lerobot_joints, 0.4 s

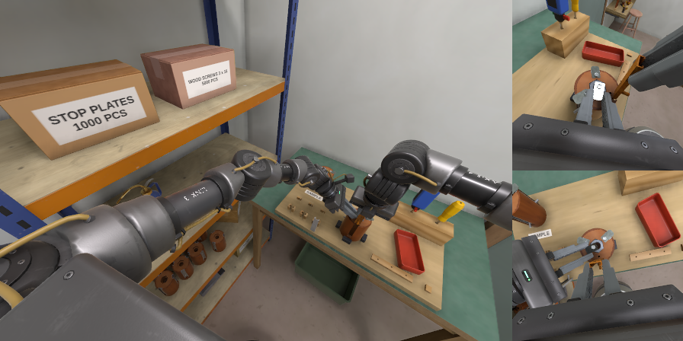R joints 85 16 -92 85 -83 -25 171, 619 -138 206, 35 -8 -93, -22 -97 0, 17. L joints 75 -5 -113 35 -17 39 67, 658 -119 144, 3 -80 -60, -100 -3 -1, 15. Torso joints 925. Base. Camera 122 36 739, 68 31 -67, 41 -91 0
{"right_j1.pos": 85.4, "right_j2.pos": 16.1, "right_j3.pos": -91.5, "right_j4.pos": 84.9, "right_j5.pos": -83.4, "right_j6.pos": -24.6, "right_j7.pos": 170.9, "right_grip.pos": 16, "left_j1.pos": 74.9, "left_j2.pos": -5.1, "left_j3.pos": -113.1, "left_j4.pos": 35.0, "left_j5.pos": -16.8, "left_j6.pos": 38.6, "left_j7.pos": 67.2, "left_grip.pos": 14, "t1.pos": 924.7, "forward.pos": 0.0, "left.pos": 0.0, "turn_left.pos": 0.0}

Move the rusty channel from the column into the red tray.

{"right_j1.pos": 88.3, "right_j2.pos": 16.1, "right_j3.pos": -92.1, "right_j4.pos": 85.5, "right_j5.pos": -84.1, "right_j6.pos": -22.0, "right_j7.pos": 171.7, "right_grip.pos": 0, "left_j1.pos": 73.4, "left_j2.pos": -7.7, "left_j3.pos": -115.0, "left_j4.pos": 30.0, "left_j5.pos": -17.3, "left_j6.pos": 40.5, "left_j7.pos": 67.5, "left_grip.pos": 0, "t1.pos": 922.9, "forward.pos": 0.0, "left.pos": 0.0, "turn_left.pos": 0.0}
